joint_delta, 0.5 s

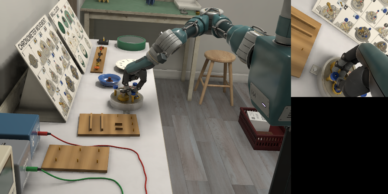R joints 108 84 -113 135 50 -69 71, 445 -281 72, 4 -1 -100, 98 -20 4, 0, tips 6 40 120, 24 58 126, 6 52 123, -10 43 56, -22 42 51. Torso joints 644. Camera 599 921 623, -15 -89 -43, -99 13 8

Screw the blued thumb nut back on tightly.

R482340501487511230904499t509500501i499496498m500504501r500499504l500499502
